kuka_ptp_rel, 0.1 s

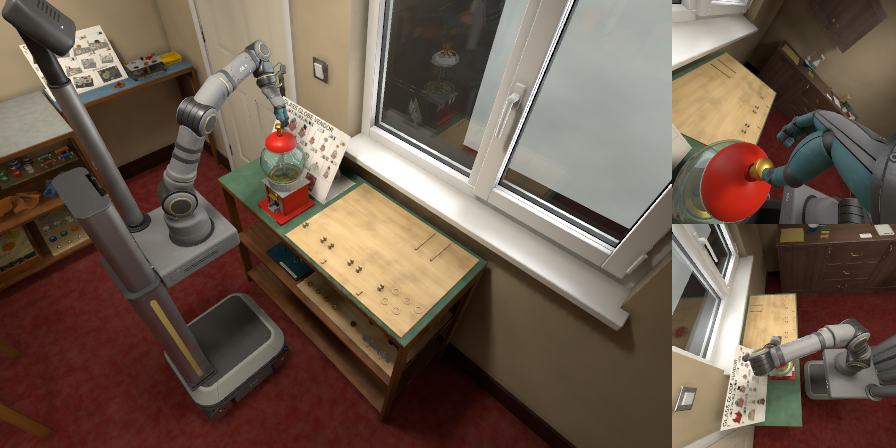R joints 18 23 43 68 -47 115 119, 460 -15 1207, 0 0 -100, -26 -96 0, 42, tips 12 12 104, 20 66 105, 5 67 105. Torso joints 587. Base. Camera -182 -959 1920, 47 49 -74, 73 -69 0

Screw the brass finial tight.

PTP_REL {A1 2.47, A2 -2.10, A3 -1.20, A4 1.58, A5 0.90, A6 -1.84, A7 -2.71}
GRIP(60.2)
